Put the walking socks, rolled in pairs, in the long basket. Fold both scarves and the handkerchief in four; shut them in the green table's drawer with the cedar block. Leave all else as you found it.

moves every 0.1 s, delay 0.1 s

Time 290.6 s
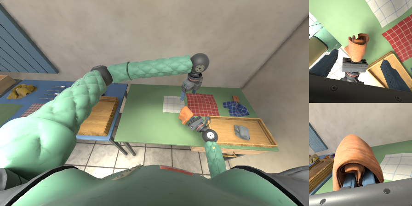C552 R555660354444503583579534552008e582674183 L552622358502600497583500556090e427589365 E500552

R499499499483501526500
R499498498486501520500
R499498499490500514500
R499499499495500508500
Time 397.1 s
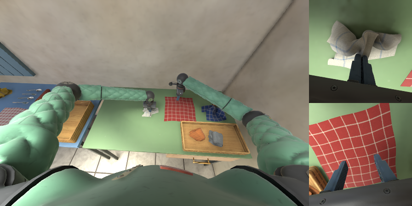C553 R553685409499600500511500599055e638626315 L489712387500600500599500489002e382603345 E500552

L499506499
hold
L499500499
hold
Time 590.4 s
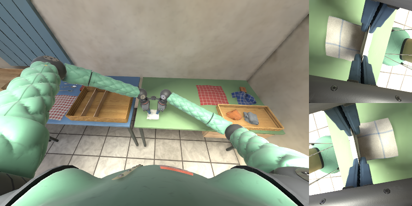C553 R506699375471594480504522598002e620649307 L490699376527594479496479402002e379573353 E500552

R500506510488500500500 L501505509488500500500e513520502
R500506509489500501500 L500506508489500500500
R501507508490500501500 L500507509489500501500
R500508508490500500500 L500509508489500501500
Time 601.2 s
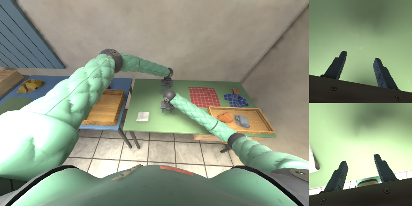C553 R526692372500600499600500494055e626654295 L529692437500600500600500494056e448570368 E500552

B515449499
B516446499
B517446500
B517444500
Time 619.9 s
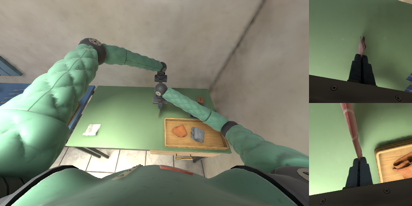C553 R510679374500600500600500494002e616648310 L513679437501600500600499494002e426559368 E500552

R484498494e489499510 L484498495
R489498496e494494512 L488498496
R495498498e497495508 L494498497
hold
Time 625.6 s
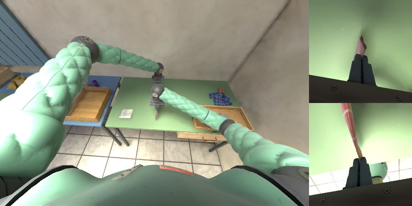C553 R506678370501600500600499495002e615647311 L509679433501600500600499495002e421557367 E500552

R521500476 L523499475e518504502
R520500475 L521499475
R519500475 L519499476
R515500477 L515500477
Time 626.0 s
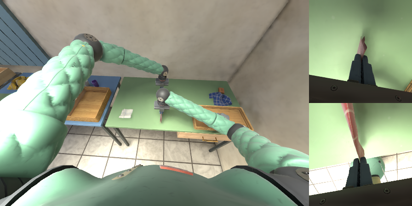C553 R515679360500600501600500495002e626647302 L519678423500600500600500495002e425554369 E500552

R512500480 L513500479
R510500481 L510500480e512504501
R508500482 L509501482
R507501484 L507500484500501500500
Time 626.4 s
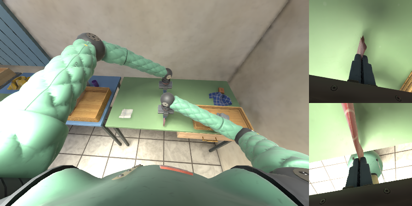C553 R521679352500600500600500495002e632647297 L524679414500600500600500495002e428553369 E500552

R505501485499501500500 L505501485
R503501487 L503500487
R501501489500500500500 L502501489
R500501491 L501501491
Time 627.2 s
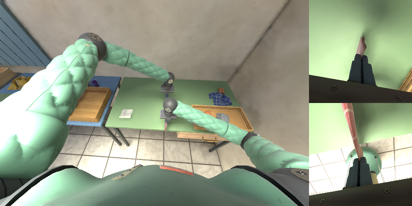C553 R523682344500600500600500494002e635648292 L527682407500600500600500494002e428555369 E500552

R487507500500500495500e484504515 L488506500500500494500
R482508500500500494500e482499524 L482508500500500493500e480514497
R479508500500500494500e482493531 L479509500500500494500
R481507500500500494500e483489532 L480507500500500494500
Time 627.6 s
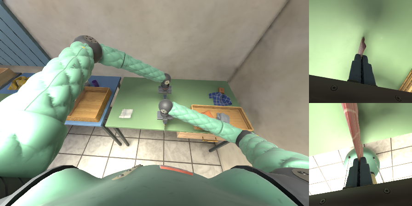C553 R519685344507600500600493495002e629648298 L522685407507600499600493494002e421557368 E500552

R482507500499500494500e483488532 L482507500500500494500
R483506500499500494500e482488531 L484505500500500494500
R483506499500500495500e481486532 L483506499500500494500
R483506499500500495500e481486531 L483507499500500494500
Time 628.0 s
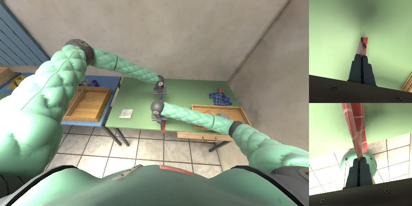C553 R511689344517599499598483494002e621642313 L515689407517599499598483494002e409561366 E500552

R483507500500500494500e479486530 L483507500500500494500
R484508500499500494500e477486529 L484508500499500494500
R485509500499500494500e478485528 L484509500499500494500
R486509500500500495500e479486525 L486509500500500494500
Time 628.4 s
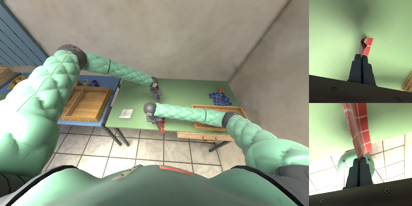C553 R504693345526597499597474495002e613636325 L508693408525597498597475494002e400566362 E500552

R491505500500500497500e486491516 L492504499
L497501498
hold
hold
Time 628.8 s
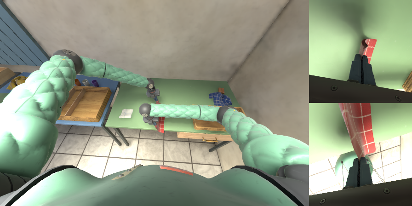C553 R502695345529596498595471495002e610634329 L505695408530595498595470494002e397568361 E500552

hold
hold
L500499499
L500500499
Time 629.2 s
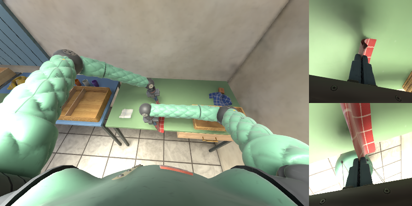C553 R501695345529596498596471495002e610634329 L505695408529596498595471494002e397568361 E500552

hold
hold
hold
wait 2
R494503499500500497500e488494511 L494502499500500498500
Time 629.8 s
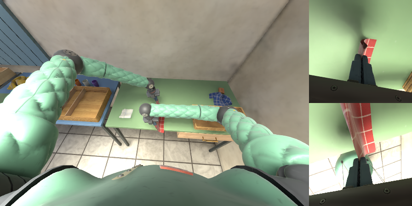C553 R501695345529596498596471495002e610634329 L505695408529596498595471494002e397568361 E500552

R488508499500501495500e477487521 L489506499500499495500
R484510499500500494500e473484525 L485509500500499494500
R484511500500500495500e473484523 L484511500500500494500
R485511500500500495500e472484522 L485511499500500495500
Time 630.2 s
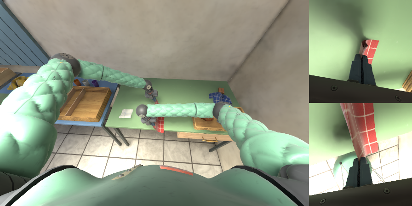C553 R497699345536593498593464495002e600629338 L501699408535594498593465495002e390574358 E500552

R487510499499500495500e471484521 L486510499500500495500
R487510499499500495500e471485520 L488510499500500495500
R487510500500500495500e469485518 L487510499500500495500
R487509500500500496500e471491512 L487509500500500495500
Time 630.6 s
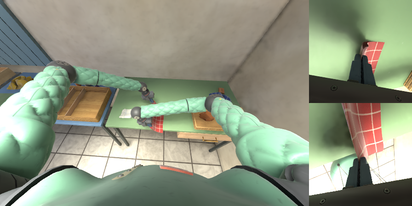C553 R491704345543590498590457495002e588622346 L495704408542591498590458495002e383581353 E500552

R486509500500500496500e469492511 L485509500500500495500
R485508500500500495500e467490512 L485508499500500495500
R485507500500500495500e467493509 L485507500500500495500
R485507500500500496500e467493508 L485507500500500495500
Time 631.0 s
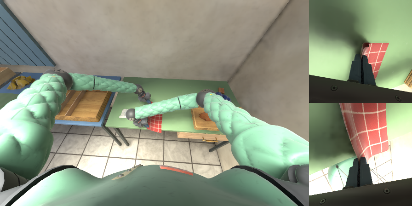C553 R485708346549587498587450495002e575618350 L488708408549587497587451495002e376588347 E500552

R485507500499500496500e465490508 L485507500500500496500
R484505500499500496500e467494505 L485505500500500496500
R483504500500500497500e470501500 L485504500500500496500
R485504499500500498500 L484504499
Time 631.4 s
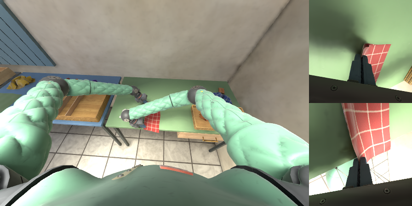C553 R478712346555584497583445495002e562616352 L481711409555584497584445495002e371594341 E500552

R486503500500500498500 L486502500500500498500
R489502500 L489502500
R493501500501500499500 L493501499
R497500499 L498499499
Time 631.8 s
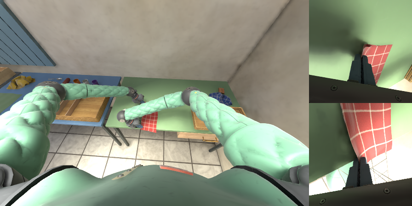C553 R473713346557582497582443495002e557618352 L476713409557582497582443495002e368596339 E500552

L500499499
hold
hold
hold
hold
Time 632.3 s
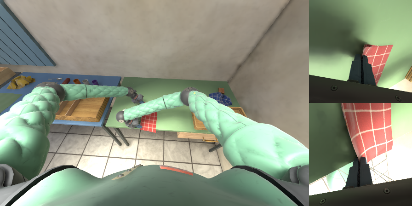C553 R471714346557582497582443495002e556618351 L475714409557582497582443495002e368597338 E500552

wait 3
R504498499499500500510 L504497499500500500510
R506497499499500500516 L506497499500500499517
R506496499 L506496499
R503495499500500500521 L503495499500500500507
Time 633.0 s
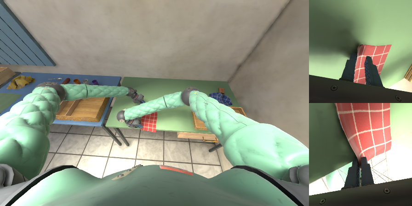C553 R473713346557582496582443495016e557618351 L476713409558582496582442495019e368597338 E500552

R499495499e492494503 L499493499
R495494499500500500504e487490505 L495493499500500500504
R490492500e486492504 L490492499500500501500
R487491500500500502500e488497501 L488491500500500502500
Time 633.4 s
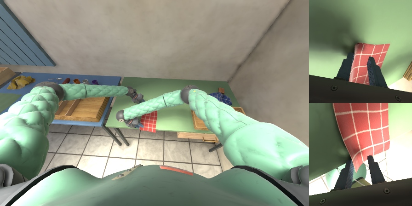C553 R471711347557582496582443495030e554614353 L474711409557582496582443495030e366595338 E500552

R488489500500500503500e493497501 L488489500501500503500
R491488500500500504500 L490488499501500504500
R493487499500500505500 L492486499500500505500
R494486499501500505500 L494485500500500505500e504486508
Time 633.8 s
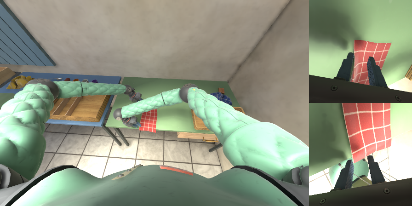C553 R466707347553585496585447496030e555613354 L470706410553585497585447495030e364589338 E500552

R496490499 L496490499500500504500e505493506
R499496499500500501500 Le505502503
R500499499
hold
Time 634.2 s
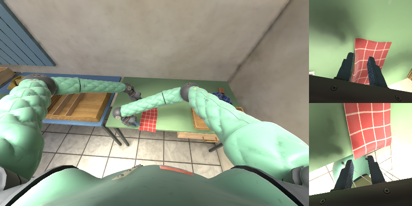C553 R465704347550586497586450495030e555612355 L468704410550586497586450495030e363585339 E500552

hold
R503497498500498501500 L501497498501502501500
R505495497500495502500 L501494497503504501500
R507493497501491503500 L501491495505507502500
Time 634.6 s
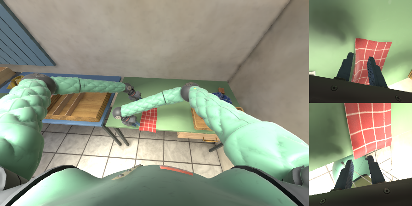C553 R466704346549587498587451499030e557611355 L468703409550587497586450492030e363584339 E500552

R508493496501489503503 L501490493505509503503
R509491495501487504500 L501489492506511503500
R510491495500486504504 L500489491507511504500
R511492496500485504500e511484507 L499489490507512504500
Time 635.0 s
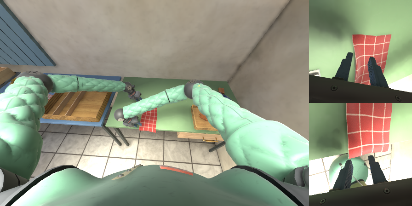C553 R469701345544590508588456515034e562606357 L468699407545589498586456474033e362580339 E500552

R510492495501485505500e511485506 L500489490507512504500
R510492495501485505500 L500489489507513504500
R510494494501485504500 L500490488507512504504e502494503
R510494495501485504500 L500492488507512504500e502494503
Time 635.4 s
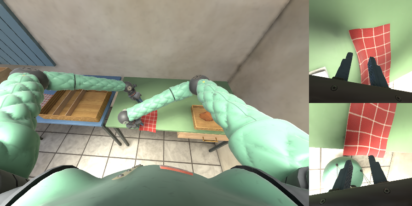C553 R473698343535592518586461534034e568600360 L467696402540592500582465455033e360575340 E500552

R509494494500485504504 L500491488507512503505e501495502
R510495494500485505500 L500493487507512503500e501495502
R509495494501485505505 L500493487507512504500
R509497494501485504500 L500494487507512504500
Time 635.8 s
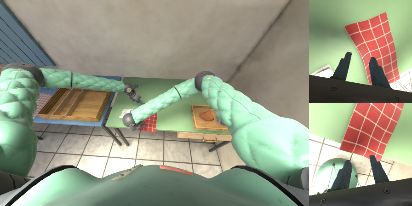C553 R477696341523594526578466552039e574595361 L467693398535593503573474437038e359570340 E500552

R509497494501485504500 L500496486507512504500
R510498494502486503500 L500497486508512504500
R510498494504487502500e508488503 L500498486509511504503
R511499494506488500500 L499499486510510504500
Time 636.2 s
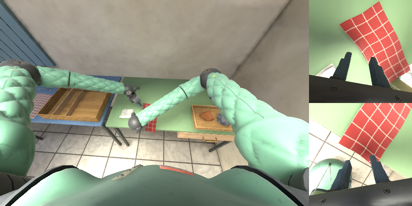C553 R480696340514594531569468565039e578592362 L466692393532595507564485424038e357568339 E500552

R512499494508489498503 L500499485512510504504
R512500494509490497500 L500499483512509505500
R513501494509490497504 L500500482512509505500
R514501493510490497500 L500500481512509505500e496506496
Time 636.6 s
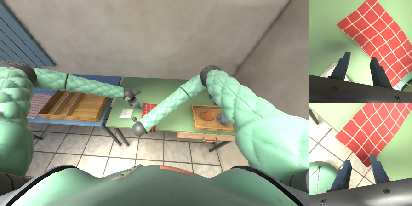C553 R484696338510589544556458572043e578589363 L466692387527594519553502415042e355568338 E500552

R514502494510490497500e502505498 L500500480512509504500e495508495
R513502494509490497500e511515494 L500499481512509504500
R514503493509490497500e516519492 L500499481512509504503
R509501495506494498500e510511495 L501499488507505503500
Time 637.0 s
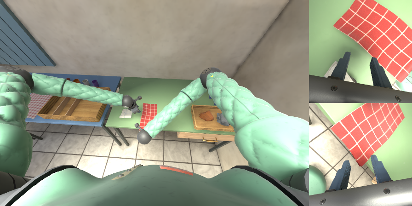C553 R491698335505581559542445572043e580593362 L465693379525591534538523411042e351573333 E500552

hold
hold
L500500499500500500500
hold
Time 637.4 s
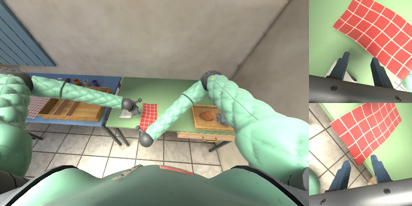C553 R491698335505580560540443572043e581595361 L465693378524590536537525411045e350574332 E500552

hold
hold
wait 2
L502498499
hold
